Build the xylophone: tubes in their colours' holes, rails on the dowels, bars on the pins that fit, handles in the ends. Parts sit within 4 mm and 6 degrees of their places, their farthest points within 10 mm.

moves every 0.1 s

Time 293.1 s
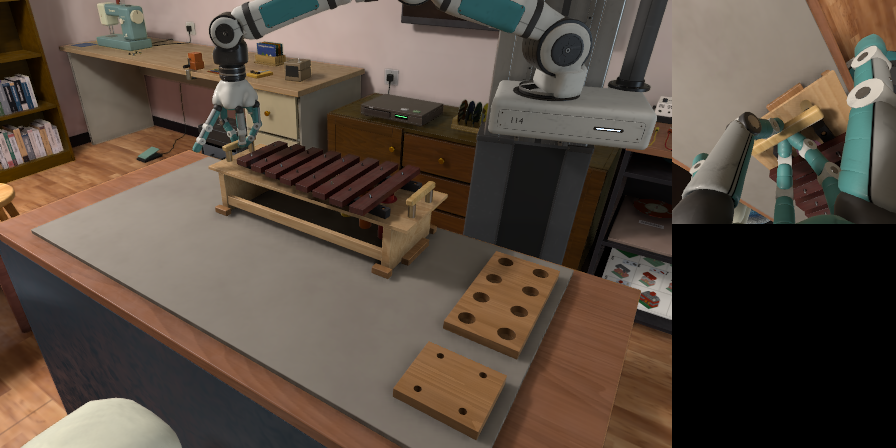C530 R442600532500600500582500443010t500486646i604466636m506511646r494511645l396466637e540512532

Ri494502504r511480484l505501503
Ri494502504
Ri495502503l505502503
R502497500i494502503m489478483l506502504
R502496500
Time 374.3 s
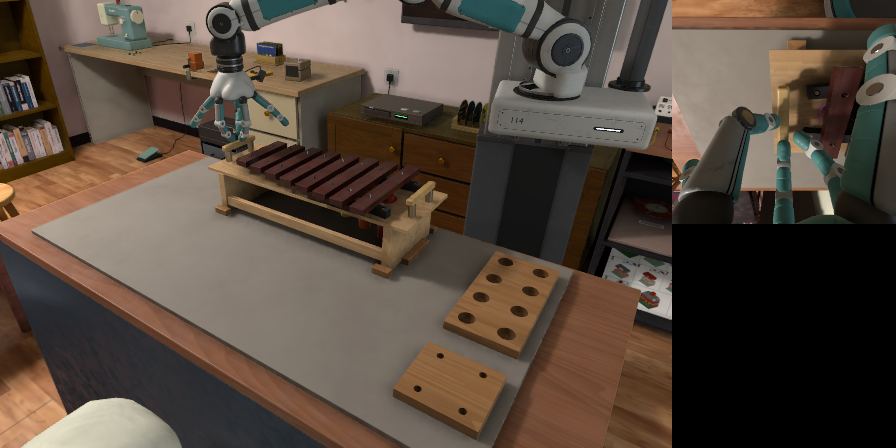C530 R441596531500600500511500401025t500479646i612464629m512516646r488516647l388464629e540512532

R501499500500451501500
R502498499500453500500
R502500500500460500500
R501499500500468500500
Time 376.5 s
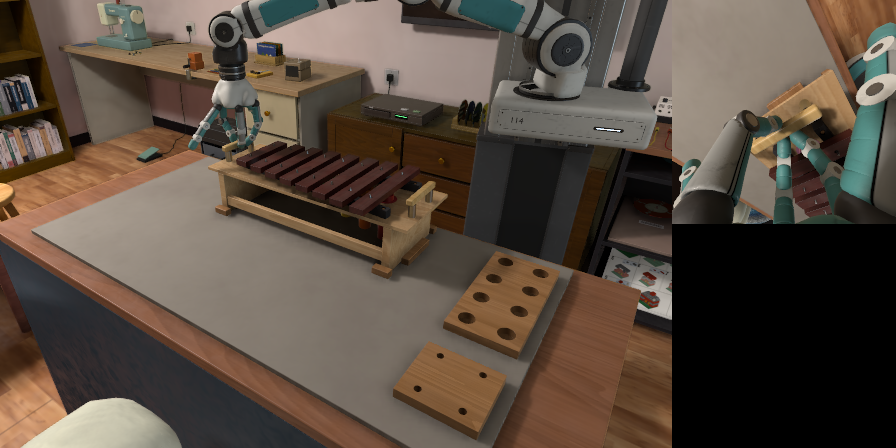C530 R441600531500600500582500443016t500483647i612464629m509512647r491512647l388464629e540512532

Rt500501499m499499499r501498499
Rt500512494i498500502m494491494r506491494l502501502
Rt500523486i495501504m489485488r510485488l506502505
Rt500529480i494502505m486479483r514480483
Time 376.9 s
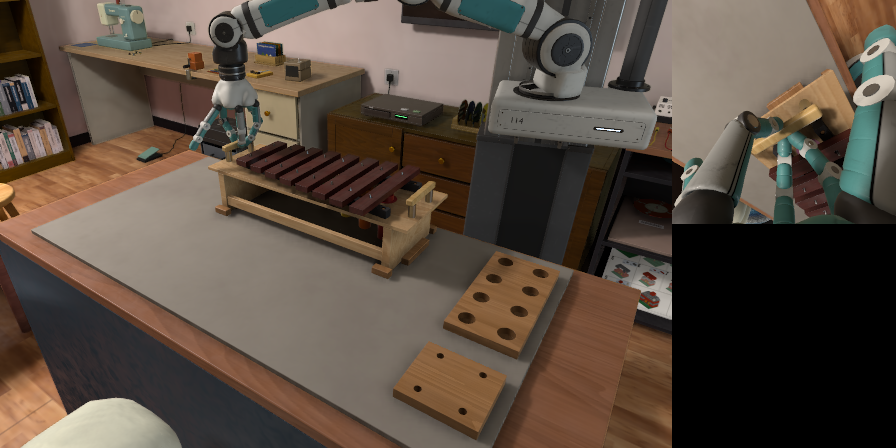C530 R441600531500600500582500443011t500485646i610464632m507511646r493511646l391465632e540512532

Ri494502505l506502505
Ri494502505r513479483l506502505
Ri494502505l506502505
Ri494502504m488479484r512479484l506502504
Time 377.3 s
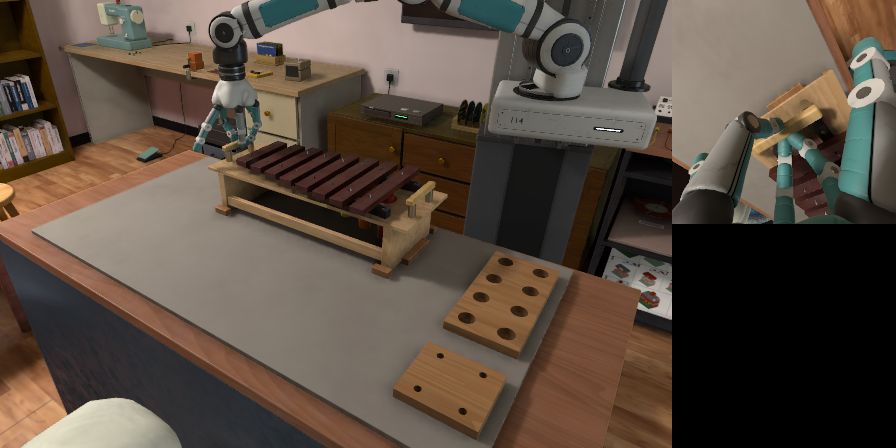C530 R441600531500600500582500443010t500486646i603466637m506511646r494511646l397467638e540512532

Ri494502504l506502504
Ri494502504l507502504
Ri493502504m489479484l507502504
Ri493502504r511479484l507502504
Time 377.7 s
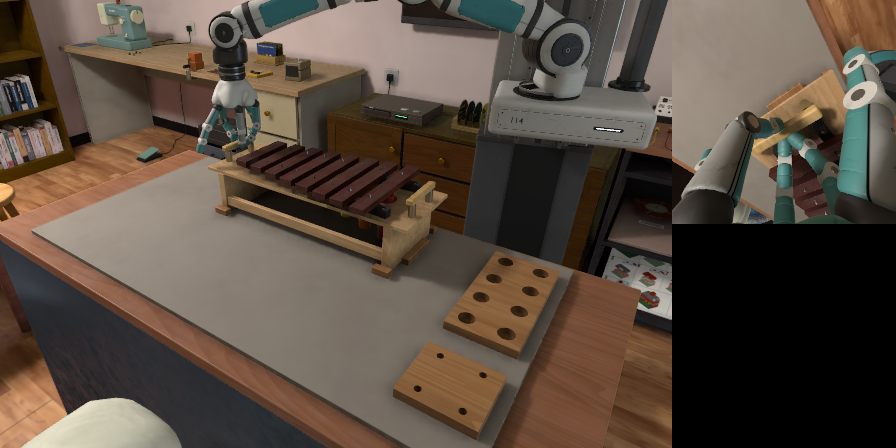C530 R442600531500600500582500443010t500486646i596469642m506510646r494511646l405469642e540512532

Ri494502503l506502503
Ri495502503l505502502
hold
R501497500
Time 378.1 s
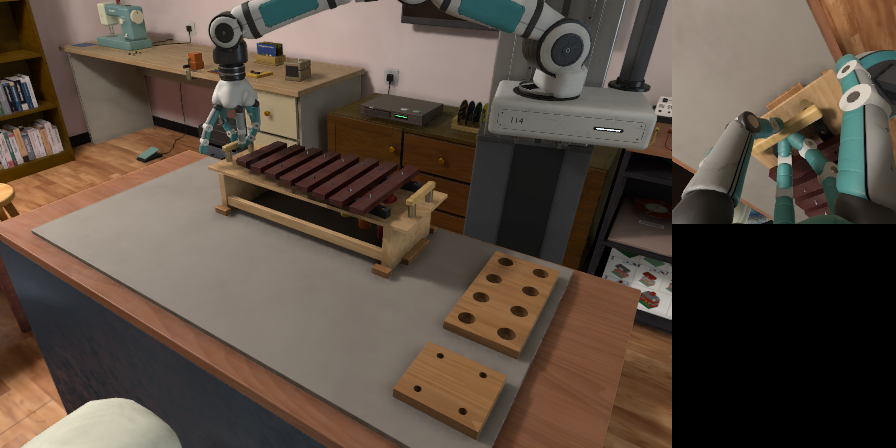C530 R442600531500600500582500443010t500485646i590471645m506510646r494510646l411471645e540512532

Rm490478484r510478484
hold
hold
R501496500
R501495501
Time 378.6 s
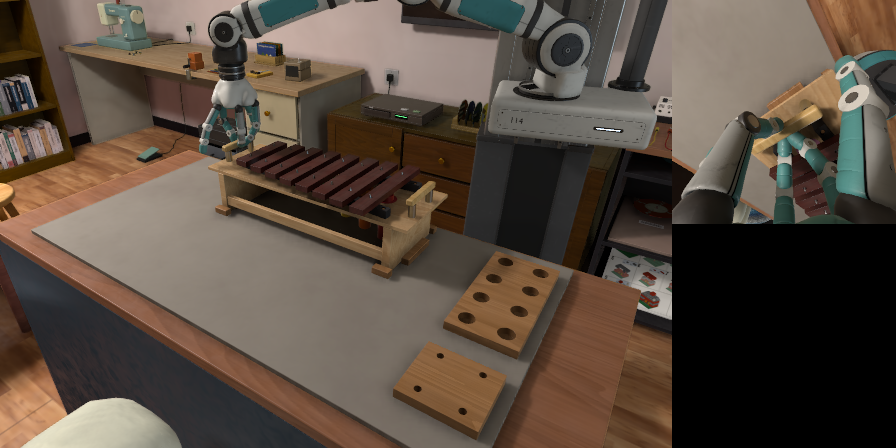C530 R441600531500600500582500443010t500485646i590471645m506510646r494510646l411471645e540512532

R502495501
hold
R501497500
hold
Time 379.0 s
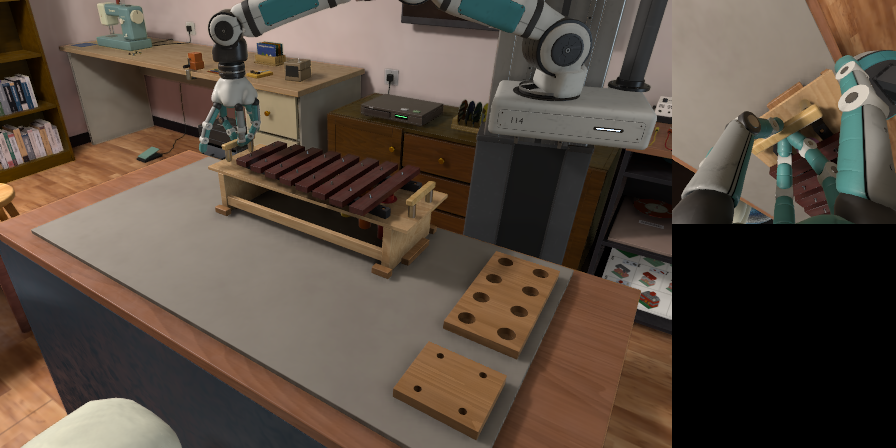C530 R441599531500600500582500443010t500485646i590471645m506510646r494510646l411471645e540512532

Rt500527480m491477483r509478483
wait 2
R502493500
R502486500
R501475500m492477484r508478484
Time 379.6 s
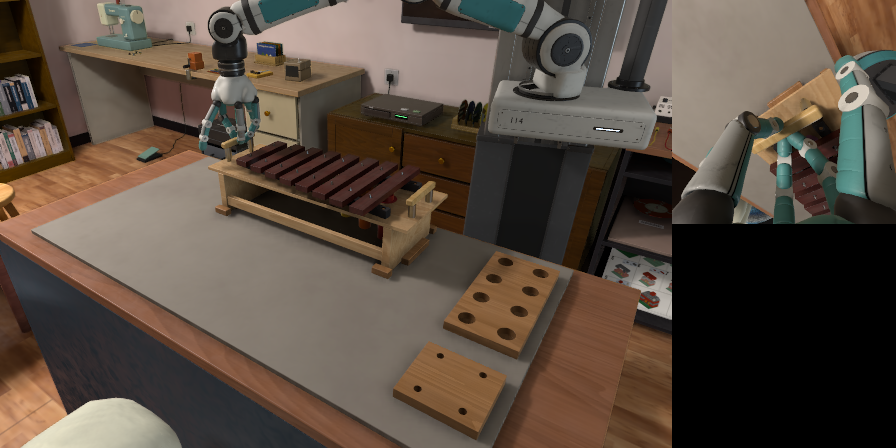C530 R441597531500600500582500443010t500485646i590471645m506510646r493510646l411471645e541511532

R502468501
R502471501
R502481501
R501491501500500500500
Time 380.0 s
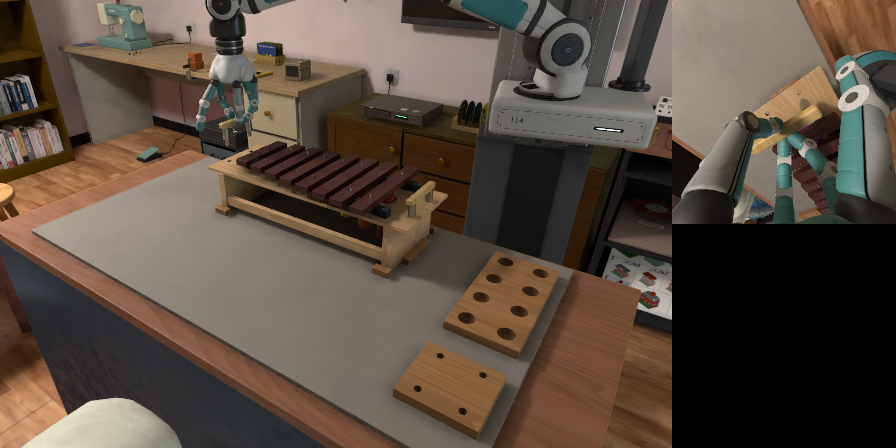C530 R442586531500600500582500443010t500485646i590471645m507510646r494510645l411471645e542507532

R501496500
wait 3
Rm493477484r507478485
hold
R501500501
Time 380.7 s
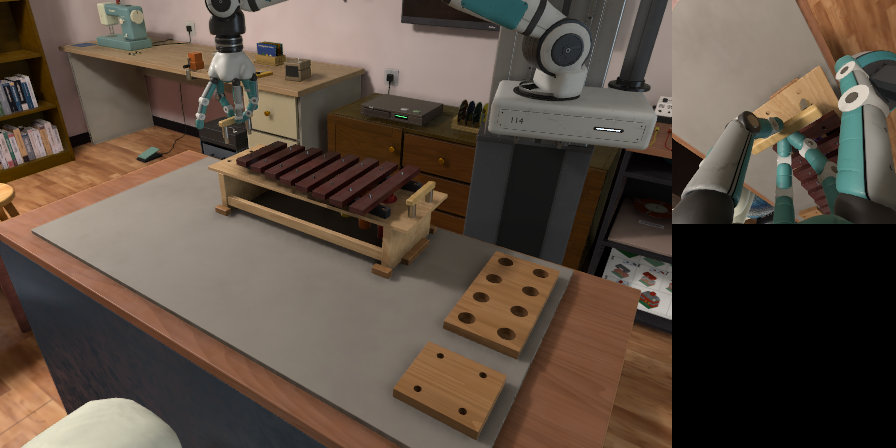C530 R441585531500600500582500443010t500485646i590471645m507510645r494510645l411471645e542507532

hold
hold
hold
R502503500
R502509500
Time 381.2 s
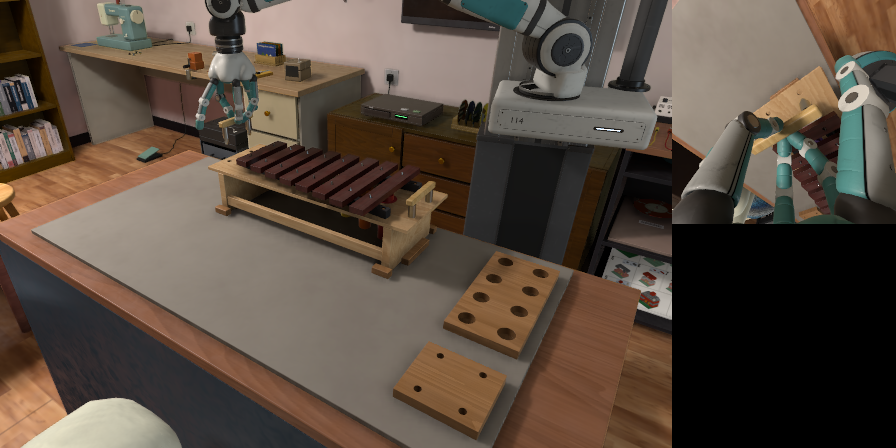C530 R441586532500600500582500443010t500485646i590471645m507510645r494510645l411471645e542507532

R502517500
R501520500m494477485r506478486
R501517500
R501510500
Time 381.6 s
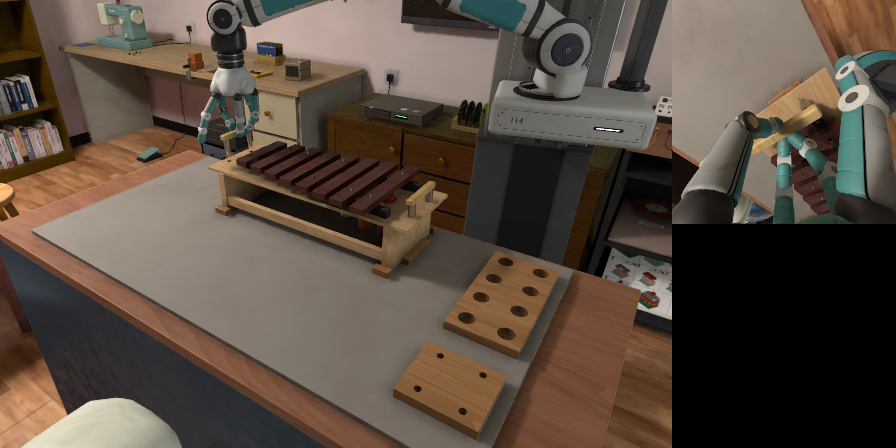C530 R441594531500600500582500443010t500485646i590471645m507510646r493510646l411471645e541510532

hold
R502500500
hold
hold
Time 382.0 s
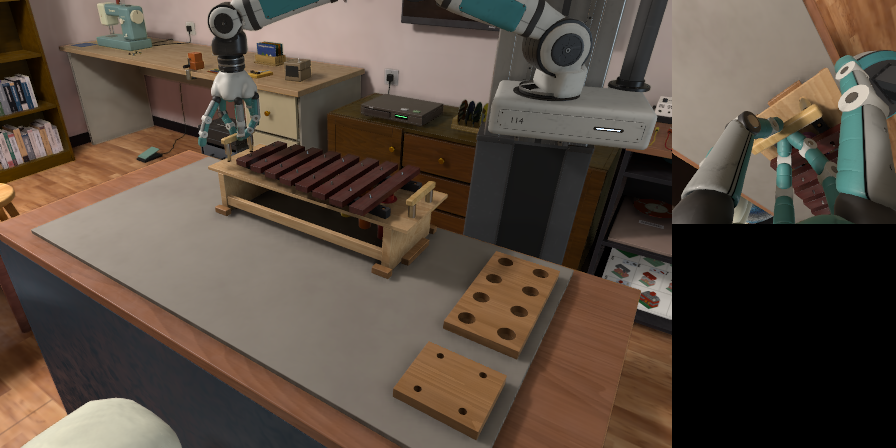C530 R442595531500600500582500443010t500485646i590471645m507510646r493510646l411471645e541510532

hold
R501500501
R502503501t500528479m495477485r505477486
R502504500
R502504500
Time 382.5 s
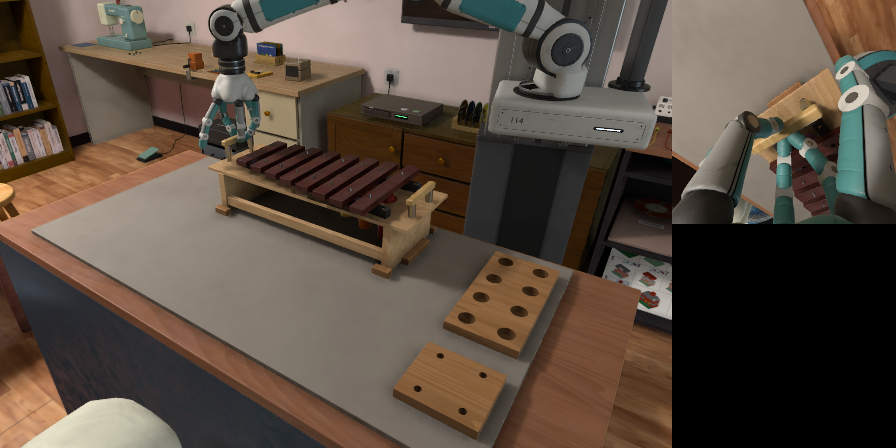C530 R442597531500600500582500443010t500485646i590471645m507510646r493510646l411471645e541510532

R501505500
R501506500
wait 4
Rm496477486r504478486
hold
hold
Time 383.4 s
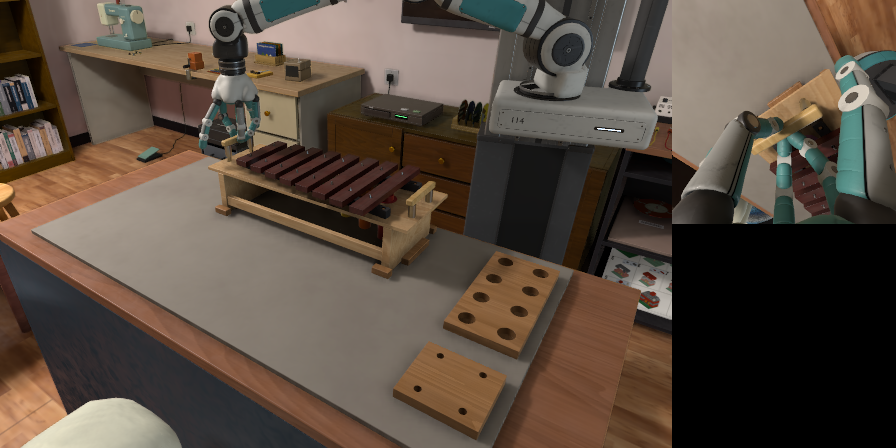C530 R442597532500600500582500443010t500485646i590471645m507509645r494509645l411471645e541511532

R502507499
R502508499
R502509499
R502509499m496478486r503478487
R502510499
hold
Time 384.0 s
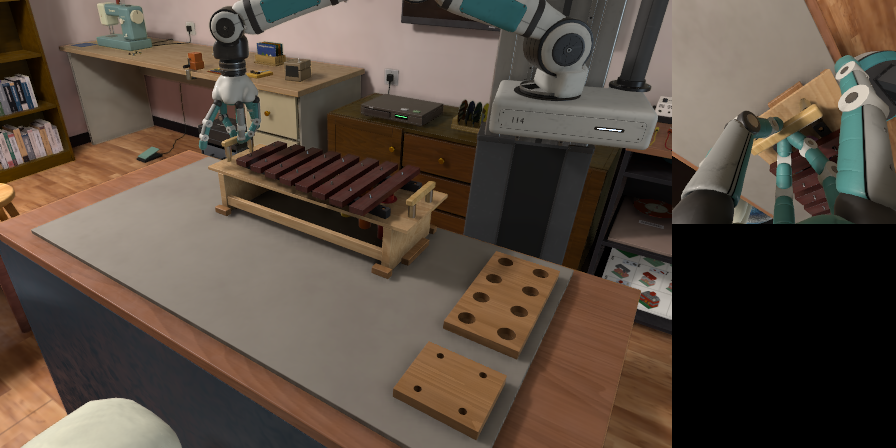C530 R442598532499600500582501443009t500485646i590471645m507509645r494509645l411471645e541511532

Rt500527481m486481484r513481484
hold
hold
R502506499t500515492m493490493r506489493
R502502500t500499500m501499500r499499500
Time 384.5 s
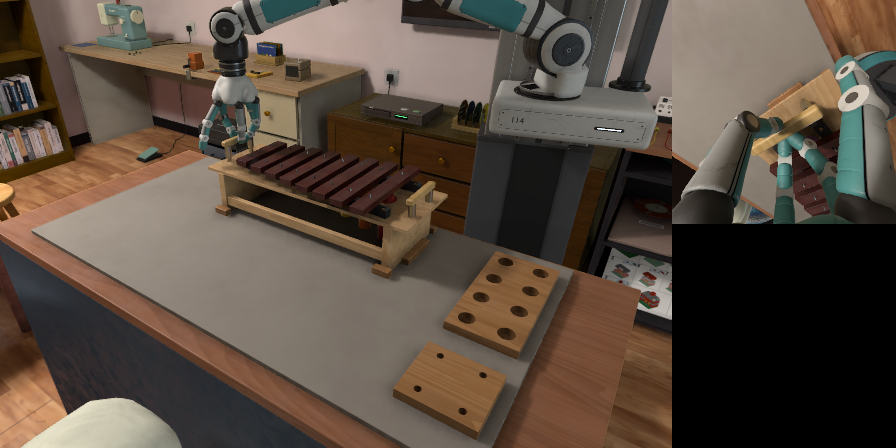C530 R442598531499600500582501443010t500485646i590471645m506510645r494510645l411471645e541511532

R501501500m501500500r499500500
R501500500t500499500r499500500
Rt500500499m501500499
Rt500499499i502500499m501501499r499501499l498499499
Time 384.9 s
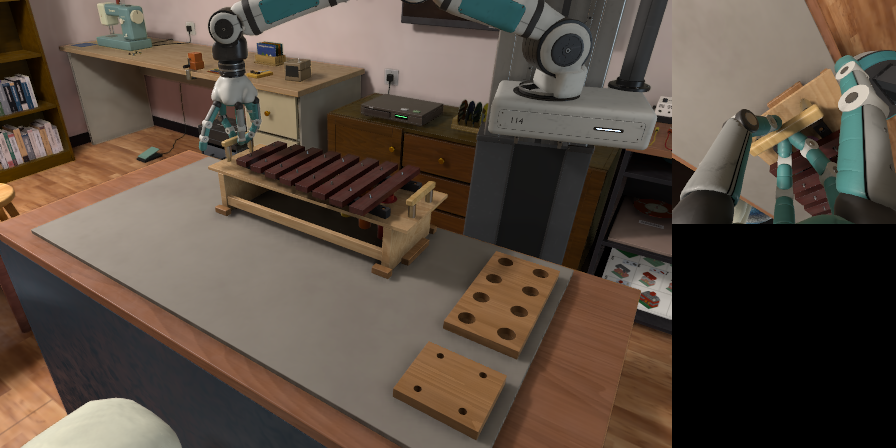C530 R442598531500600500582500443014t500482646i590471645m508511646r493511646l411471645e541511532

R501498501t500497499m503503499r497503499
Rt500496499
Rt500498500r497503500
Ri506497496m502502501l494498497
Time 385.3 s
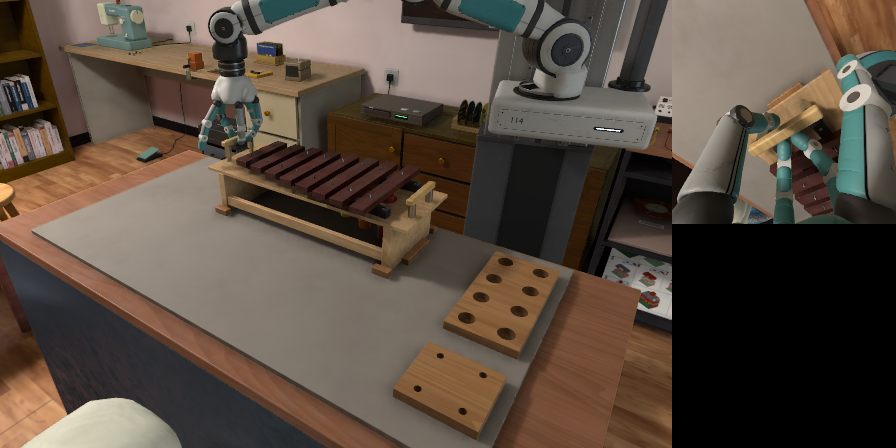C530 R441598532500600500582500443022t500479646i591471645m510514645r490514645l409471644e541511532

R502498500t500501501i513495492m502502501r498502501l488496493
R501494500i517494489m502502502l487496492
R500489500i514495490m501502501r498502501l488496492
R500487501i510497492l490497493
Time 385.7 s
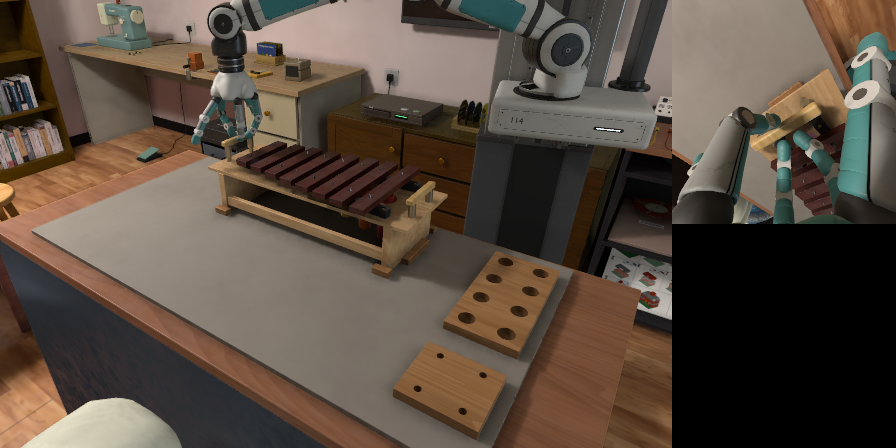C530 R441595532500600500582500443024t500480646i608465633m512516646r489516646l395466636e541511532

R501488501r499501501l493497494
R501493501t500499500l494498495
Ri503499497
hold
Rl498500499
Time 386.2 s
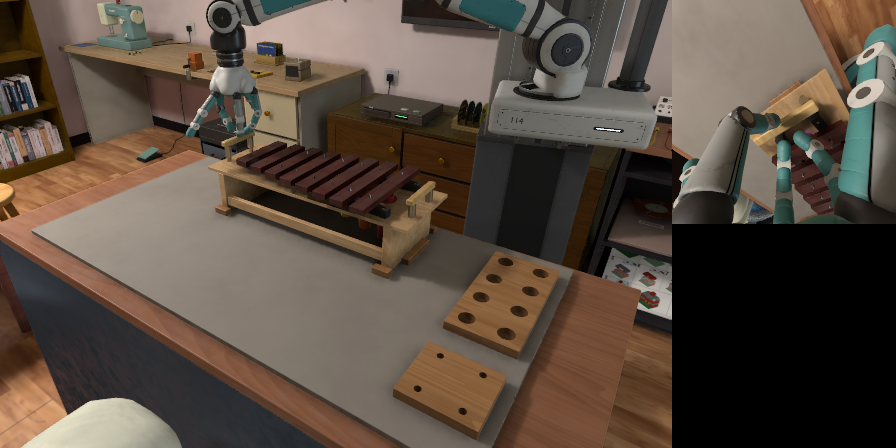C530 R441593532500600500582500443026t500479646i611464631m512517646r488517647l388464630e541510533

R502499500500502500500t500501500m499499500r501499500l499500499
R502499500500513500500t500505500m497496500r503496500
R501498500500526500500t500508500m495494500
R501499500500537500500t500505500m497496500r503496500
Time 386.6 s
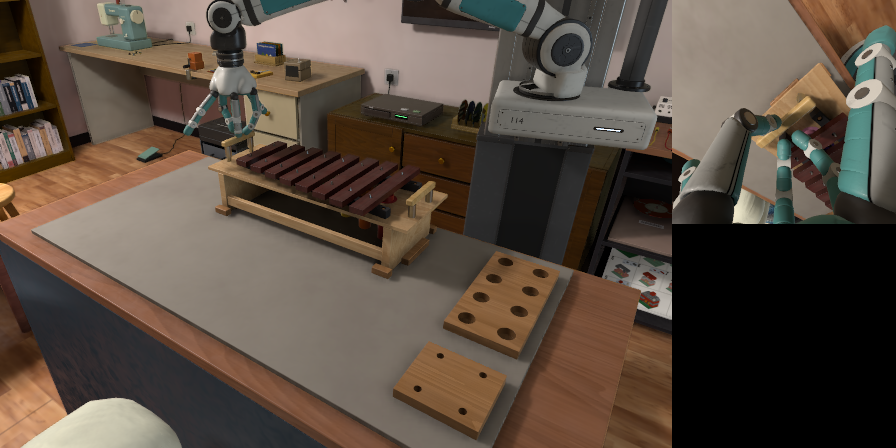C530 R441593532500600500569500428019t500483647i611464631m510514647r490515647l387464629e541510533

R501499500500544500500t500505500m497496500r503495500
R501499500500547500500t500504500m498497500r503496500
R501499501500549501500t500504498m498497498r502497498l501500501
R502499501500549501500t500512493i499500500m493490494r507491494l504501503
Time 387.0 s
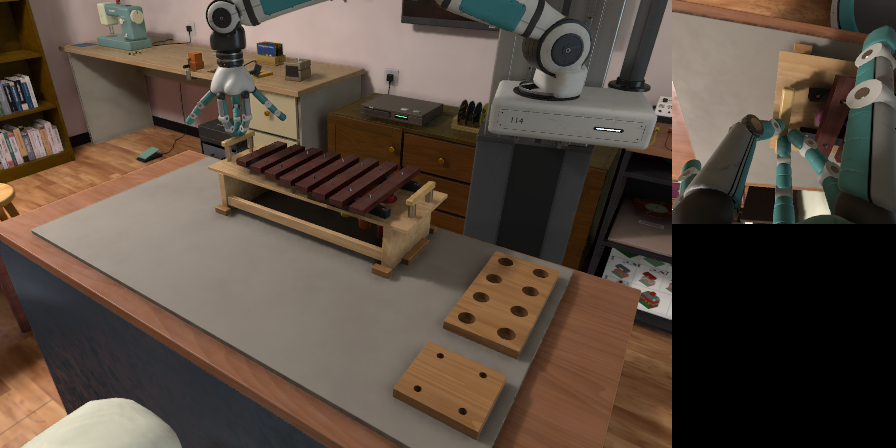C530 R441593532500600500506500400009t500488646i611464631m507510647r492510647l387464629e541510533

R502498500500547500500t500502499i502499498m499498499r502498499l500500501
R501499500500541500500t500507496i500500499m495494496r506493496l503501503
R501499500500532500500t500506496i497501502m494494495r506494495l505502504
R501499500500518500500t500513491i495502504m490489491r510489491l506502505
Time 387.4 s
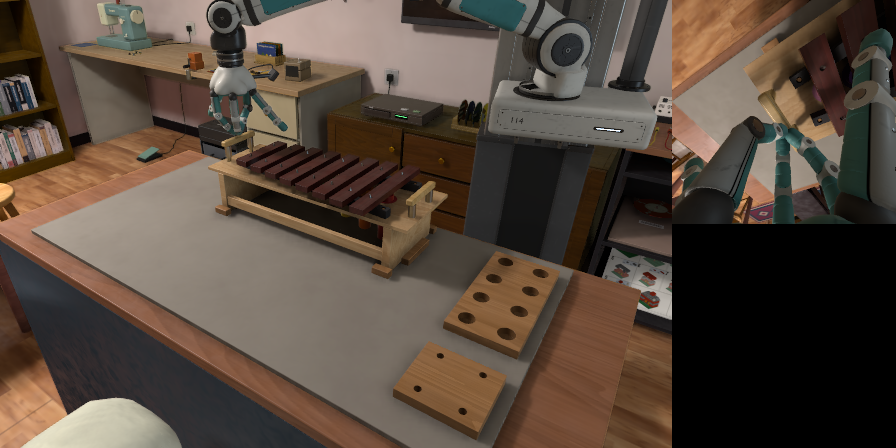C530 R441593532500600500448500415000t500494643i608465634m506506644r494506645l390464632e541510532

Rt500510494i493502505m492492493r508491493l506502505
Rt500504498i493502505m495497497r505496497l506502505
Rt500497502i494502504m499502500r501501500l506502504
Rt500493504i513496489m501505503r499504502l492497493
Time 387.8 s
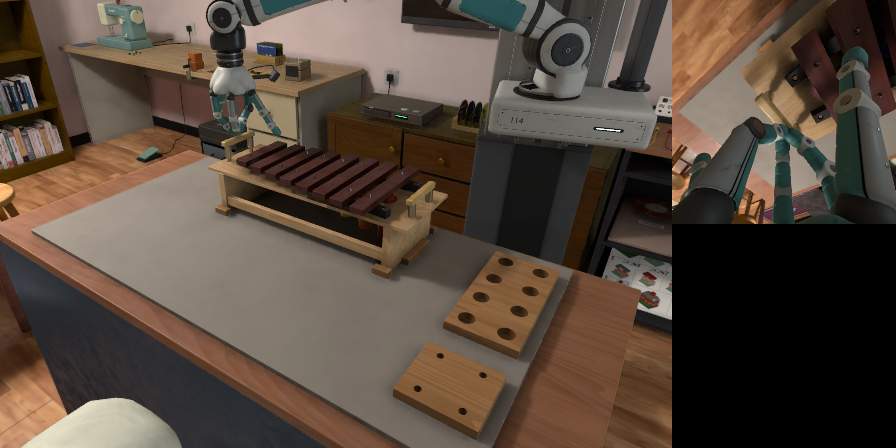C530 R441593532500600500443500418000t500494643i596469643m507506644r494506645l398467638e541510532

Rt500496502i516495487m500503501r501502501l491497493
Rt500501499i515495489m497500499r503499498l494498495
R501501500t500508495i506498495m494494495r506494495l505501504
R501503499t500510494i499501501m493493494r507492494l506502505
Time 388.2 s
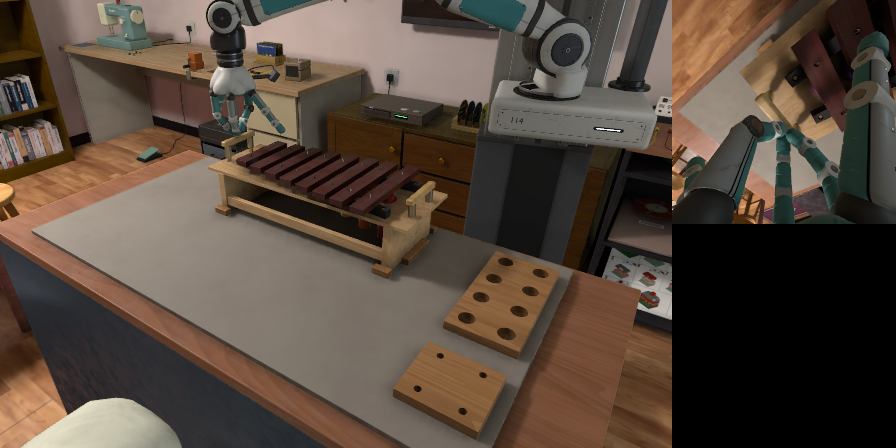C530 R441593532500600500444500417001t500493643i608465634m507507645r494507645l392465633e541510532

Rt500509495i495502504m493493494r507492494l506502505
Rt500502499i494502505m496498498r504498498l506502504
Rt500496502i494502505m499502501r501502501l506502504
Rt500496502i496501503l506502504
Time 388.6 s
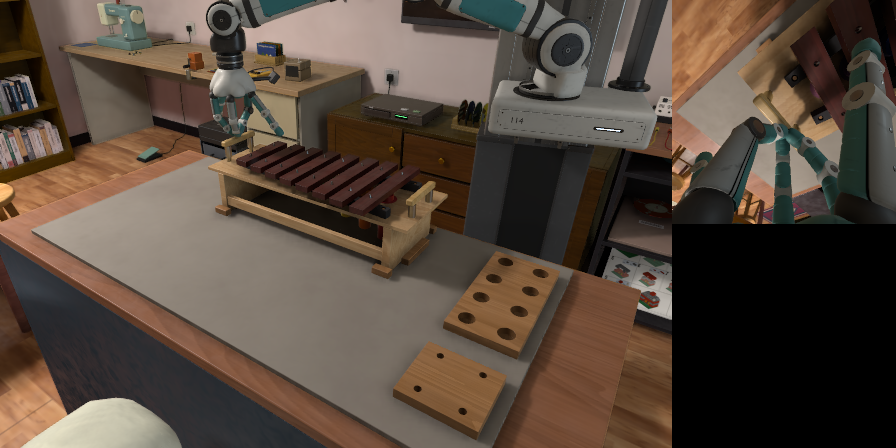C530 R441594531500600500444500417000t500494643i603467638m507506645r494506645l399467639e541511532

Ri501500499
R501501500t500501500i504499497m498500499r503499499l500500499
R501503500t500506497i504499497m495496497r505495496l500500499
R502505500t500509495i499500501m493494495r507493495l502501501
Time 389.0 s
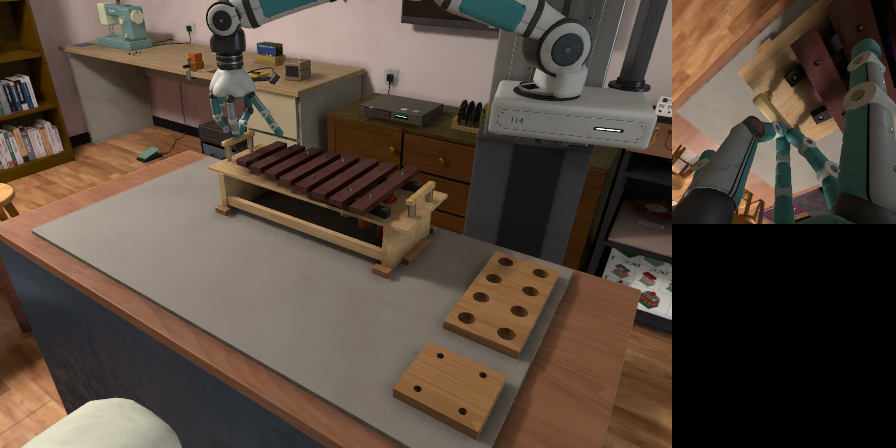C530 R441594531500600500444500417001t500493644i604467637m507507645r494506645l402468640e541511532

R502508500i497501502m494495496l504501503
R502510501t500495503i506498495m500504502r499504502l485495489
R503512501r499506503l485495489
R503514501t500495503m500505503r498507504
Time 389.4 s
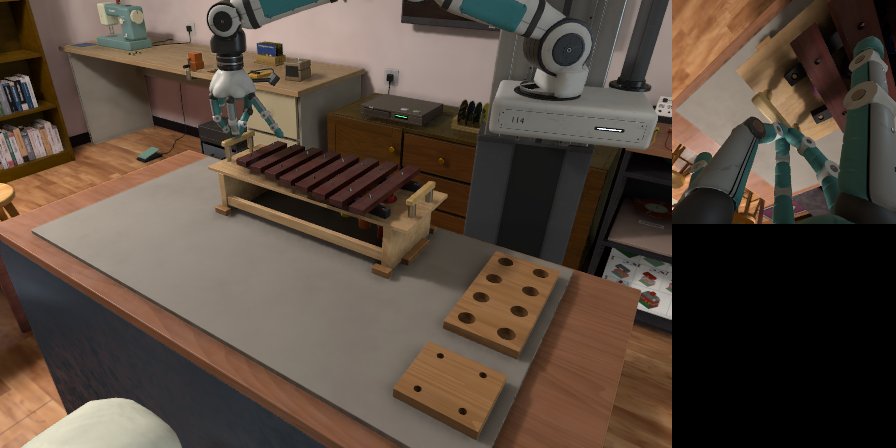C530 R440594531499600500444499417000t500493644i607466635m507505644r494505644l394465635e541511532

R503516501i506498494r499505503l494498494
Rt500501500i503499497m498501500r502500500l499500499
R503512501t500504498i498500501m496497498r504497498l505502504
Rt500505497i495501504m496496497r504496497
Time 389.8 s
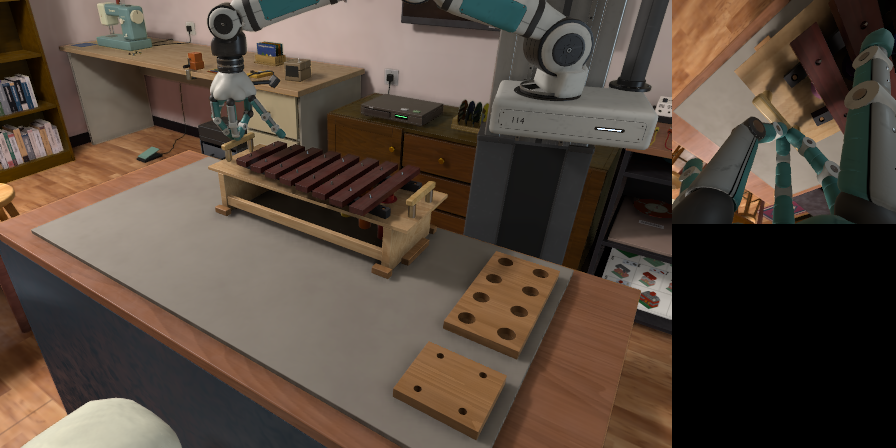C530 R440596531499600500444499417001t500493644i609465633m507507645r494507645l389464631e541511532

Ri494502505m496497498l506502505
Ri496502503l506502505
Rt500504498i497501502m496498498r504497498l506502504
Rt500505497m495496497r505496497l506502504
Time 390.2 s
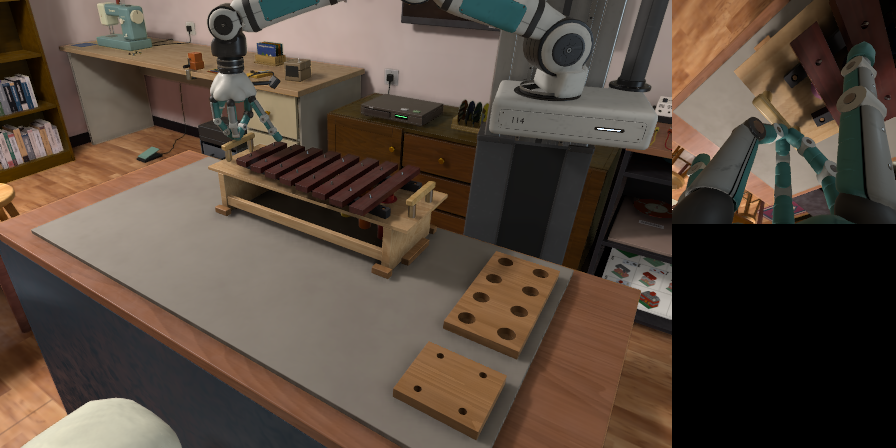C530 R441596531499600500444499417000t500494643i600468640m506505644r494505644l397467637e541512532

Rt500506497l506502504
Rl507502504
R503511502i503499498r505495497l506502504
R503513502i503499498l506502504
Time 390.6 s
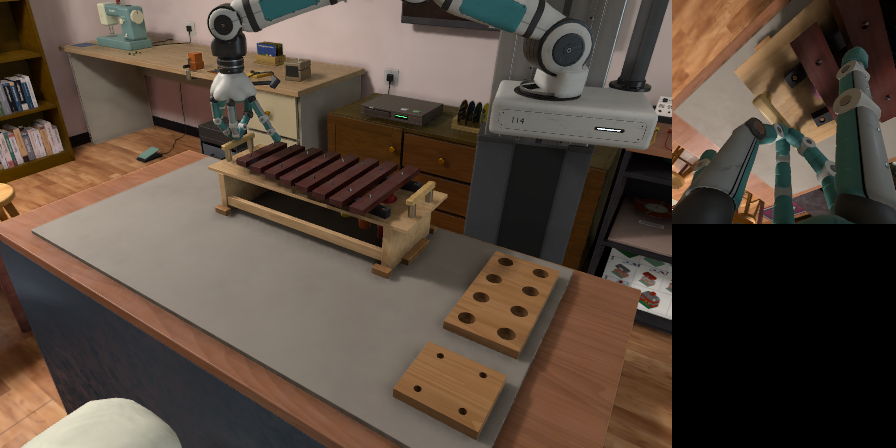C530 R441596531499600500444499417000t500495643i597468642m506505644r494505644l404469641e541512532

Rt500505497r505496497l505502503
Rt500504497m495497497r504496497l506502503
Rt500504498m496497498r504497498
hold
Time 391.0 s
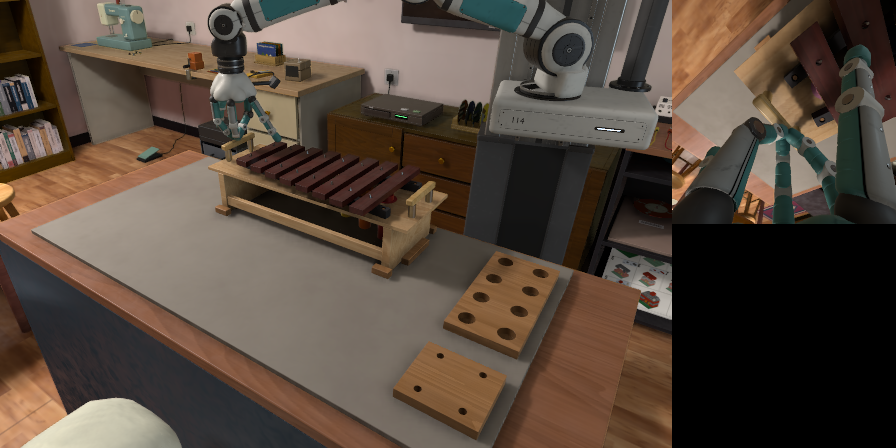C530 R441596531498600500444499417000t500495643i598468641m506506644r494505644l411471645e541512532

Rt500506497m495496497r505495497
Rt500506496m494495496
Rm495496497
Rt500505497
Rr505496497
R504514502r505495497
R504516502m494496497
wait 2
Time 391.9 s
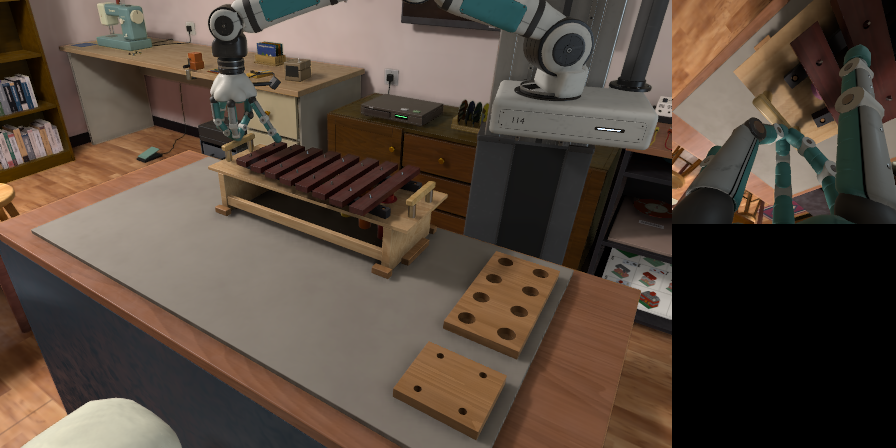C530 R441597531498600500444499417000t500495643i598468641m506505644r494505644l411471645e541511532

hold
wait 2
R503516501
R502518500
hold
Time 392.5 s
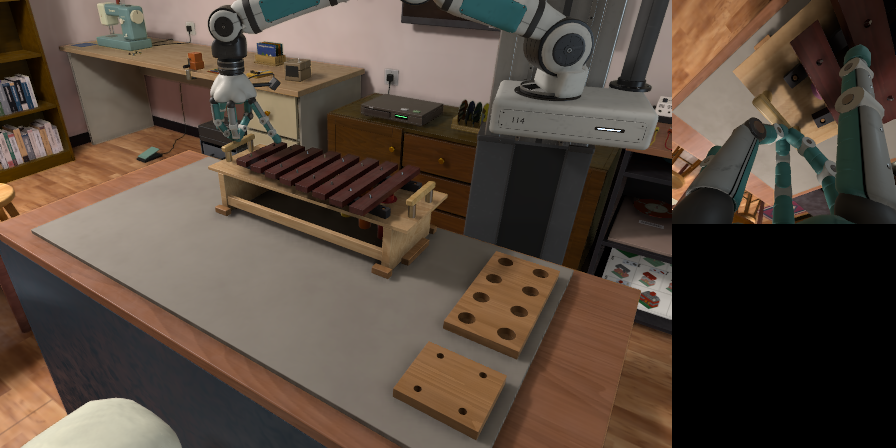C530 R440597531498600500444499417000t500495643i598468641m506505644r494505644l411471645e540512532

hold
hold
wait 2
R503518500
R503521500
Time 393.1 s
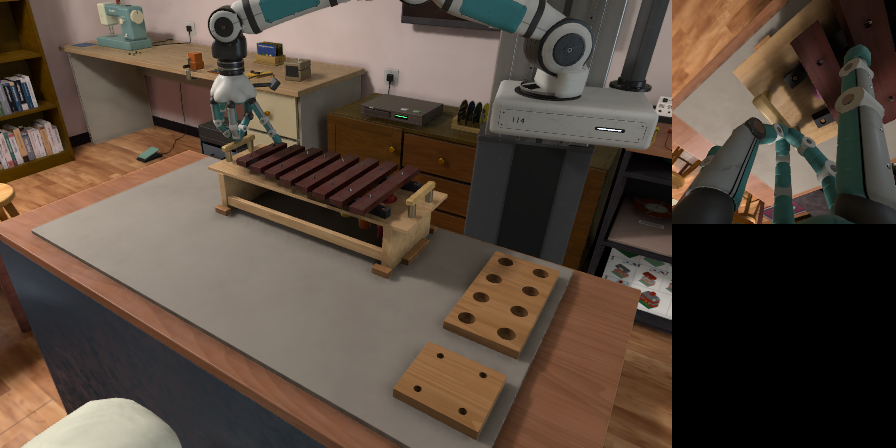C530 R441597531498600500444499417000t500495643i598468641m506505644r494505644l411471645e540512532

R503523500
R503524499
hold
Rt500507496m494496497r506495497
hold
Rr506495496
Rm494496496
hold
R503524499t500508495m493495496r506494496
Rt500509494m492494495r507493495
Rt500511493m491492494r508492494
R503519500r509491494
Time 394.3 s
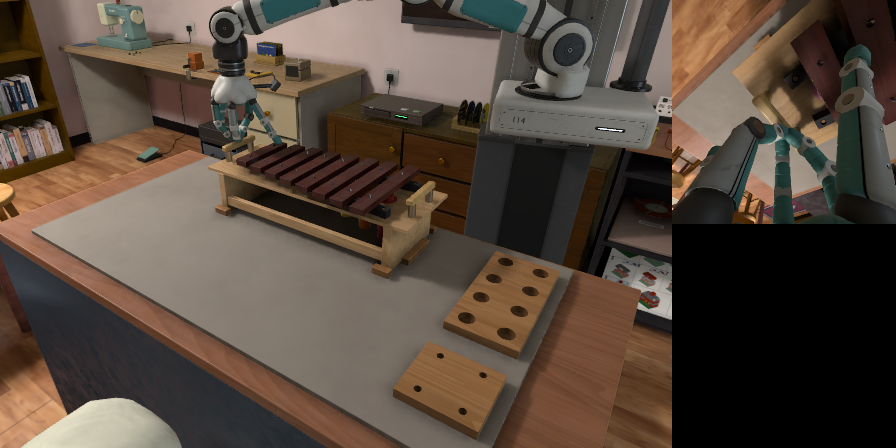C530 R441598531498600500444499417000t500495642i598468641m506504643r494504643l411471645e540512532

R503514500t500513492m491491493r509491493
R503508500
R503501501t500512492m491492493
R502496501t500511493m491493494r508492494
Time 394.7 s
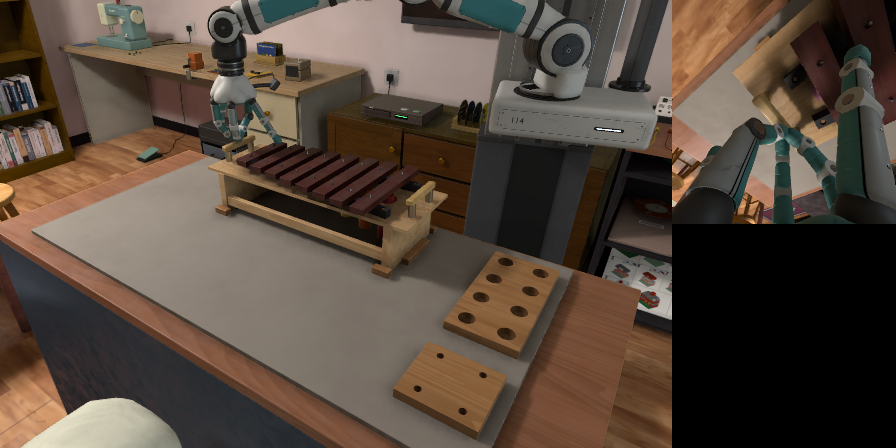C530 R441597531499600500444500417000t500495643i598468641m506505643r494505644l411471645e540512532

R502493501t500509493m492493494r508493494
R502493500t500508495m493494495r507494495
R502495500t500494504i511496491m500504503r499504503l481494488
hold
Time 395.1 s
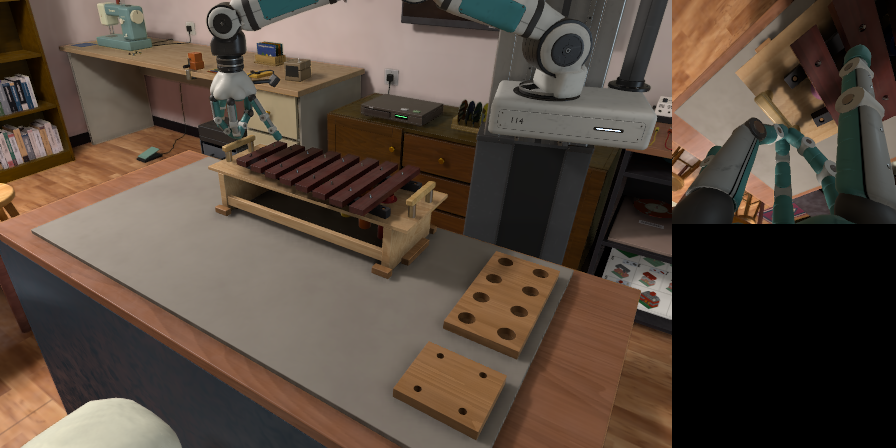C530 R441595531500600500444500417000t500494644i600468640m507506644r494506645l409471644e541511532

hold
Ri507498494r501502500l490496492
Rt500499500l493498495
Rl495498496
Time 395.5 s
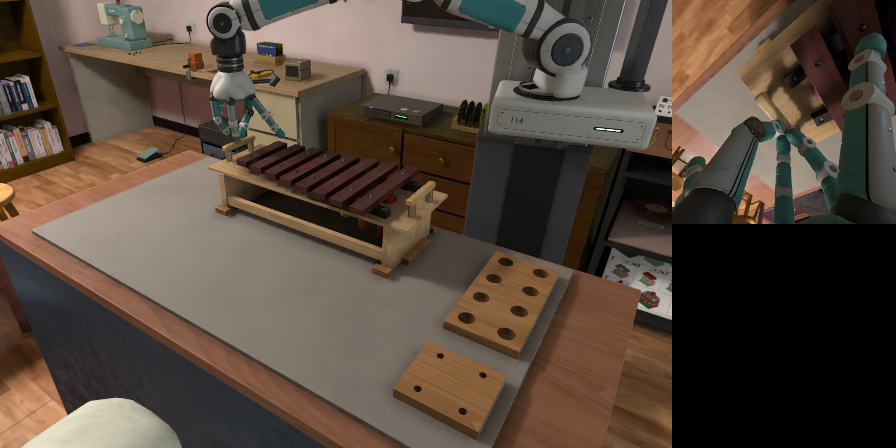C530 R441595531500600500444500417006t500489647i607465635m507509647r493509647l390464632e541511532

hold
Ri504499497
R501499500500498500500t500498500m500501500r500501500
R501499500500487500500t500495500i504499496m502504500r498504500
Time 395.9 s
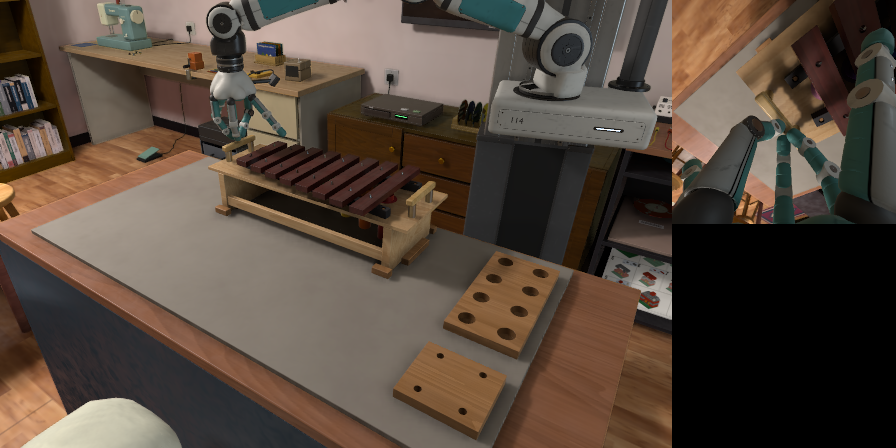C530 R441595531500600500447500415008t500488647i610464632m507509647r493510647l387463629e541511532

R501499500500474500500t500491500i503499497m504507500r496507500
R502499501500463500500t500493500r496506500
R502499501500456500500
R501499500500452500500m502502500
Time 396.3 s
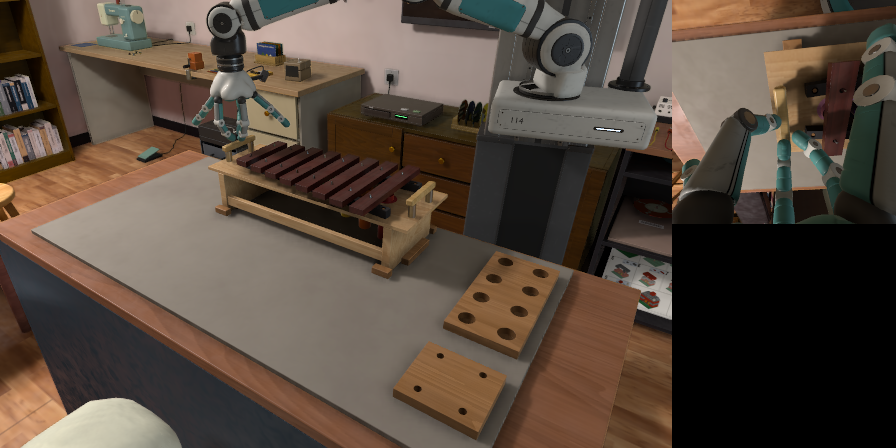C530 R441595531500600500502500400022t500481647i612464630m511515647r489516647l387463629e541511532

R501499500500451500500
R501499500500451500500
R501499500500453500500
R502499500500460500500
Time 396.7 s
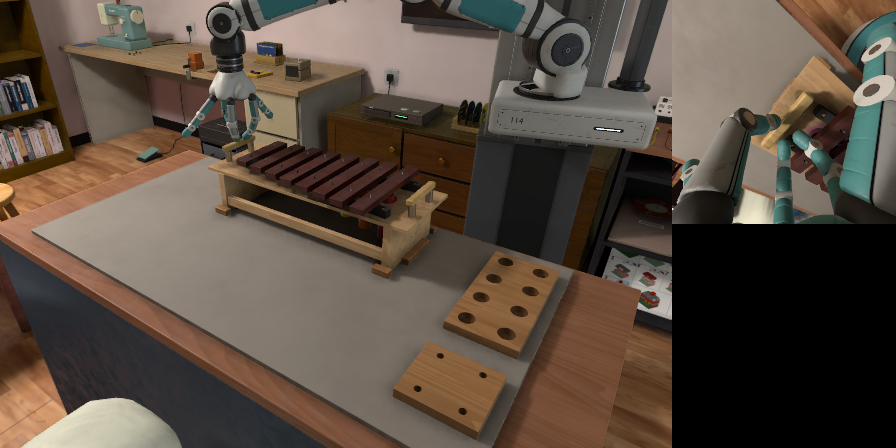C530 R441595531500600500568500426023t500481647i612464630m512516647r488516647l387463629e541511532

R502499500500468500500
R501498501500481501500
R501499501
R501499500500500500500
